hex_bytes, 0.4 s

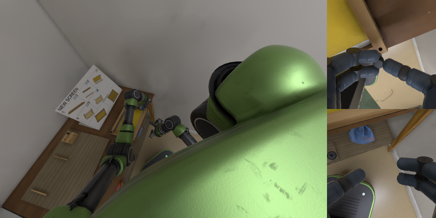R -70 777 261, -37 82 44, 54 -20 82, 40, tips 0 -29 130, 12 28 130, -12 28 131. L -152 793 438, -3 100 -3, 73 4 69, 4, tips 0 10 129, 12 -11 130, -12 -10 131. Base. Head -37 62. Camera 1653, 0 88 47, 100 0 0

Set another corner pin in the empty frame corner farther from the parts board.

800800800800800800AED800800800800800800800800800801807898800800800FFF800800800800800800800800800800800800800800
